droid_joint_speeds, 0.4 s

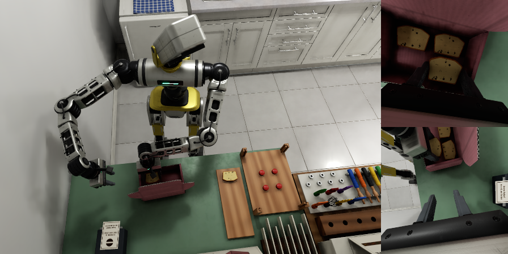R joints 83 50 -80 79 104 -88 -74, 502 -251 183, -7 33 -94, 98 21 0, 40. L joints 62 -5 -78 74 44 -94 87, 452 -89 63, 25 5 -97, 21 -98 0, 68. Torso joints 482. Base. Camera 833 101 1266, -49 0 -87, -3 100 1

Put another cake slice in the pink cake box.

[0.00, 0.00, 0.00, 0.00, 0.00, 0.00, 0.00, 0.64, -0.14, -0.02, -0.09, -0.17, -0.11, 0.20, -0.03, 0.39, 0.000, 0.000, 0.000, 0.000]
